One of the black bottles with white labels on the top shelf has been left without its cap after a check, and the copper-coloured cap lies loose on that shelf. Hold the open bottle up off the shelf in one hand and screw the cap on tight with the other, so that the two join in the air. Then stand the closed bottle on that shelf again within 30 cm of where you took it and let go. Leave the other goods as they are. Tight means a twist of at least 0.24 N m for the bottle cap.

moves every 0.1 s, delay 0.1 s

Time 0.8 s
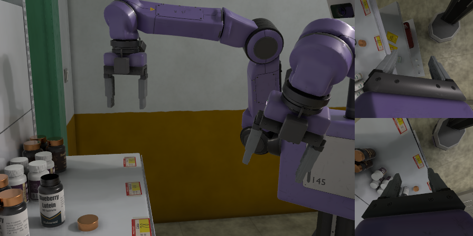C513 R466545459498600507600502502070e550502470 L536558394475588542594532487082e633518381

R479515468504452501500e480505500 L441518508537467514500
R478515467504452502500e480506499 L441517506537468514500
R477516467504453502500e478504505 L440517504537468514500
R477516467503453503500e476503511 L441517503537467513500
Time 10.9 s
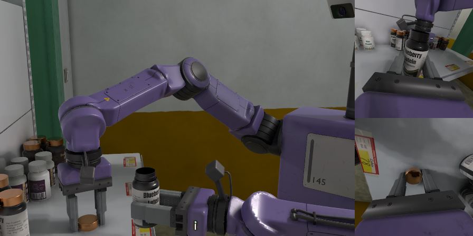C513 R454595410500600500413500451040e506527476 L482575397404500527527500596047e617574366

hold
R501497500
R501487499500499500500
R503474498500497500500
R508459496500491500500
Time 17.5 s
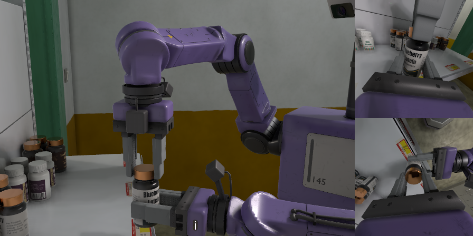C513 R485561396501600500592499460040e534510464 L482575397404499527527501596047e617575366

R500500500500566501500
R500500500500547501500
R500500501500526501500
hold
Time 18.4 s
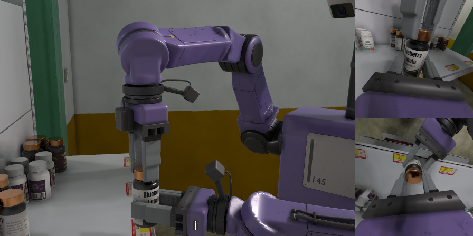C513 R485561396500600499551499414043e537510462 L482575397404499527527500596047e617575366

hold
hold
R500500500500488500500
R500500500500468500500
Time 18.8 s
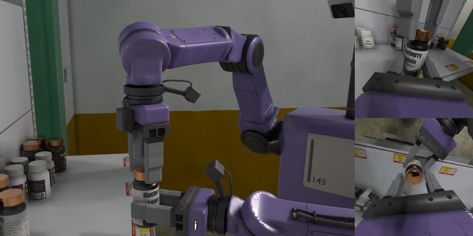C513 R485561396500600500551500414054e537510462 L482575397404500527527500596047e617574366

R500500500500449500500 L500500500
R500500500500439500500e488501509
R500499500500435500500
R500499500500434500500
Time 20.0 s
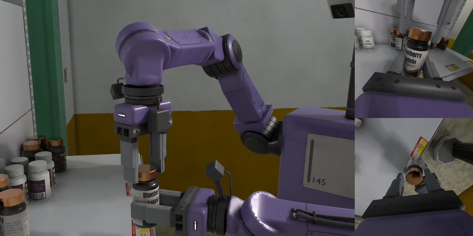C513 R485561396500600500549500587054e525512470 L482575397404500527527500596047e617574366

R500500501500445500500
R500500500500466500500
hold
hold
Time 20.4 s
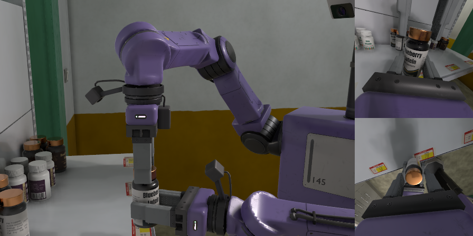C513 R485562396500600500494500600054e523513471 L482575397404500527527500596047e617574366

R501499500500499500476
hold
hold
hold
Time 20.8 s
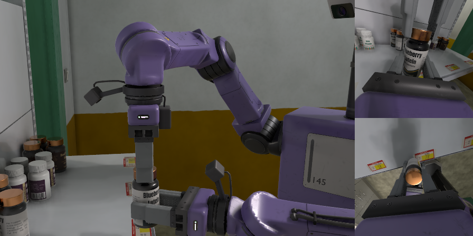C513 R485561396500600500492500600040e523513471 L482575397404500527527500596047e617574366

R500500500500511500500
R500500500500530500500e507496497
R500499500500548500500
R500499500500558500500
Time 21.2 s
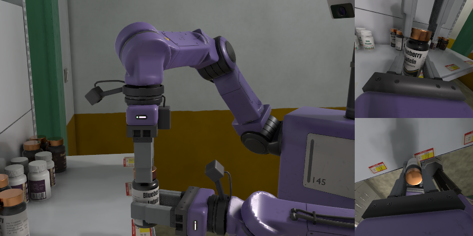C513 R485562396500600500511500599040e524513470 L482575397404500527527500596047e617574366

R501499500500561500500
R500499500500562500500
R500499500500562501500
R500499500500562501500e513496493
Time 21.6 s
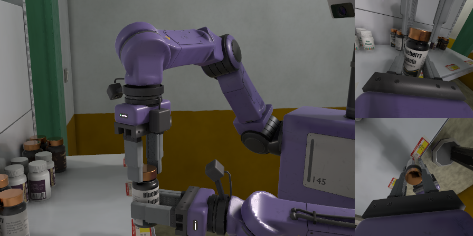C513 R485562396501600500572499569040e527512468 L482575397404500527527500596047e617574366

R500499500500562501500
R500499500499562501500
R500499500499562501500
R500499500499562501500
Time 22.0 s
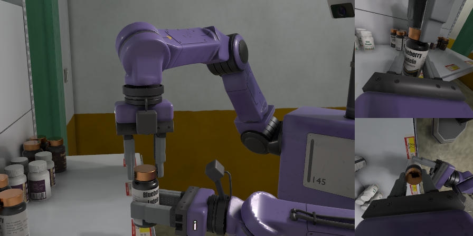C513 R485562396501600500600499504040e531510466 L482575397404500527527501596047e617574367

R500499500500557501500e514498491
R500499499500549501500
R500499499500538501500
R500499499500529501500
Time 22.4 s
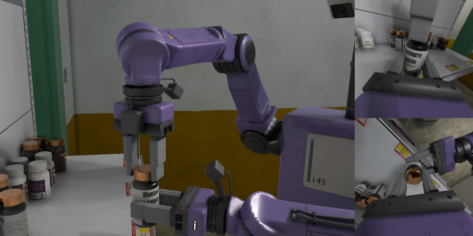C513 R485562396501600500583500445040e535510463 L482575397404499528528500596047e617575367

R499499500500519501500
R499499500500511501500
hold
hold
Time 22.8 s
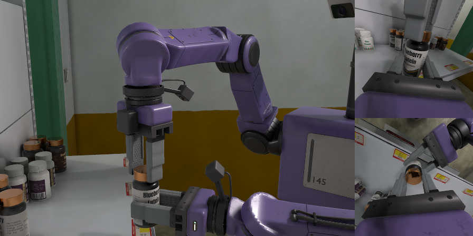C513 R485562396501600501570500429040e535510463 L482575397404500528528500596047e617574366

hold
L501500500499498500528
hold
hold
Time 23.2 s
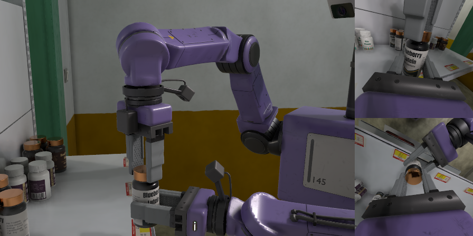C513 R485562396500600500569500428040e536510462 L482575397404500528528500596073e617575366

hold
R499500501 L501500499
R490500504 L508500497
R479501508 L517500495
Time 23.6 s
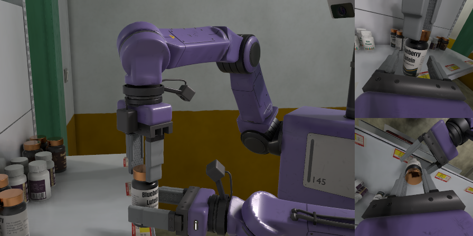C513 R485561396500600500569500428040e535510463 L482575397404500527527500596075e618575366

R466504514 L527500492
R457508520 L533500491
R451510525 L532499491
R448512527 L526499494500501500500
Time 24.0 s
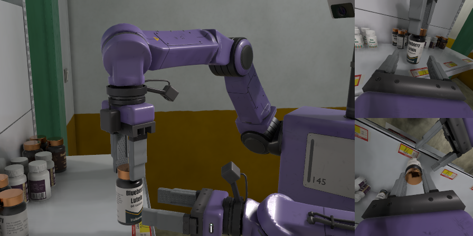C513 R474563400500600500569500428040e528514464 L491575394404500526526500596075e627576360

R450513526 L516499497
R454515524
R468517516 L502500500
R482519509e492507501
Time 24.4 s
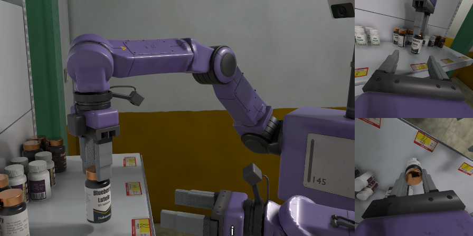C513 R458568409500600500569500428040e519519465 L496575393404500527527500596075e631576359

R493516504e498502500
R499512501
R501506500
hold
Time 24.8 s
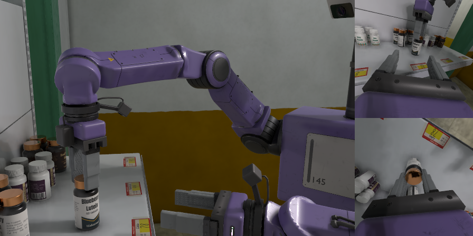C513 R454573410500600500569500428040e518520465 L496575393404500527527500596075e631576358

hold
hold
hold
hold
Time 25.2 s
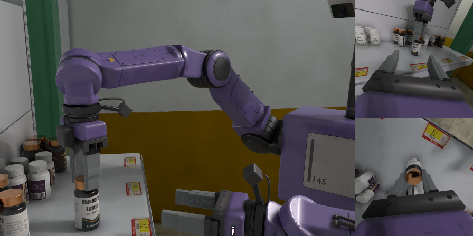C513 R454573411500600500569500428040e518520465 L496575393404500527527500596075e631576358

R500500500
hold
hold
hold
hold
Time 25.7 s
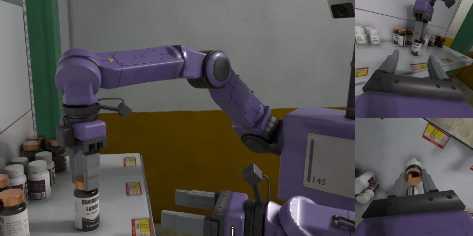C513 R454573411500600500569500428040e518520465 L496575393404500527527500596075e631576358

hold
hold
hold
R500500500500500500522
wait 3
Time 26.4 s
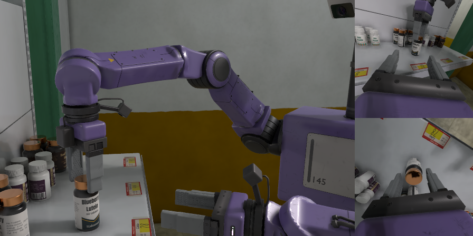C513 R454573411500600500569500428062e518520465 L496575393404500527527500596075e631576359

R500497500
R501489500
R503479501
R506466503
R508458506
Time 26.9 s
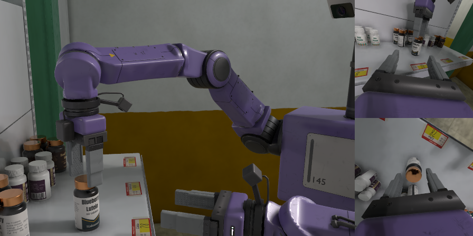C513 R455567411500600500569500428062e519519465 L496575393404500527527500596075e631576359

R508459507
R507467506
R504481504
R502491501
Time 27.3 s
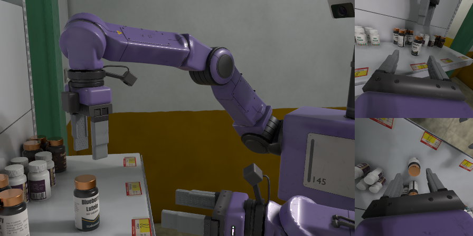C513 R457555413500600500569500428062e520518465 L496575393404500527527500596075e631576359

hold
hold
hold
hold
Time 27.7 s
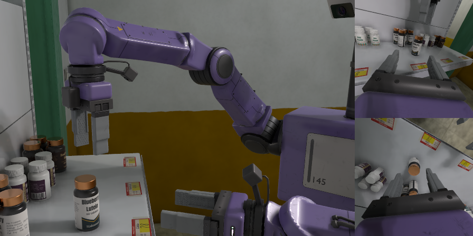C513 R457555413500600500569500428062e520518465 L496575393404500527527500596075e631576359

hold
hold
hold
hold
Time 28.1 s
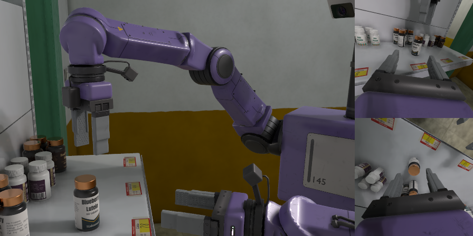C513 R457555413500600500569500428062e520518465 L496575393404500527527500596075e631576359

hold
hold
hold
hold
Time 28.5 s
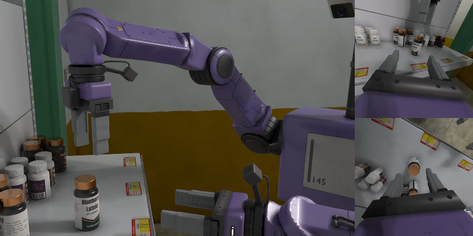C513 R457555413500600500569500428062e520518465 L496575393404500527527500596075e631576358

done
